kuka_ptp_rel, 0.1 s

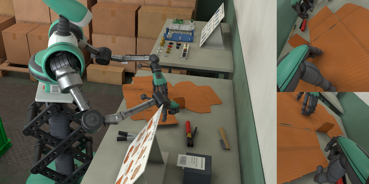R joints 30 43 -19 93 71 -63 -39, 554 -236 52, 13 8 -99, 63 77 14, 28, tips 18 18 106, 16 78 108, 6 44 74, -10 40 66, -21 39 59. L joints 51 20 -38 69 72 -76 -62, 560 66 15, 3 -4 -100, -10 99 -4, 96, tips 16 11 123, 21 -106 124, 5 -107 125, -13 -107 122, -28 -104 102. Torso joints 237. Base. Camera 155 -1587 993, 15 86 -49, 99 -16 2

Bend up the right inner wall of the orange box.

R: PTP_REL {A1 -1.09, A2 -0.65, A3 0.23, A4 -1.47, A5 0.74, A6 1.61, A7 -2.57}
R: GRIP(30.2)
L: PTP_REL {A1 -0.02, A2 0.03, A3 0.05, A4 -0.08, A5 0.08, A6 0.00, A7 -0.13}
L: GRIP(87.7)
